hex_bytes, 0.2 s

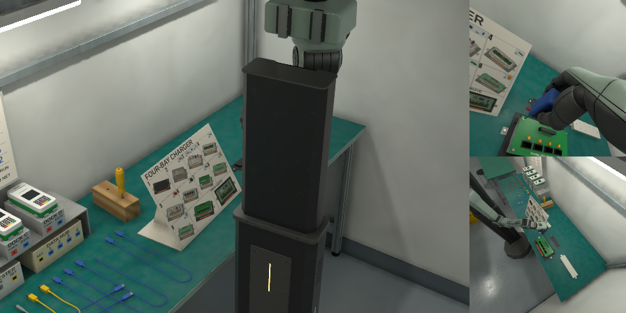R 77 1197 2103, 0 100 0, -71 0 71, 35, tips 20 28 148, 31 82 150, 9 83 149, -14 52 67. Base. Camera 1428, 0 53 85, 100 0 0

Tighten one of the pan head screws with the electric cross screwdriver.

80380083B800800800D1D800800800800800800800800800800800800800800800
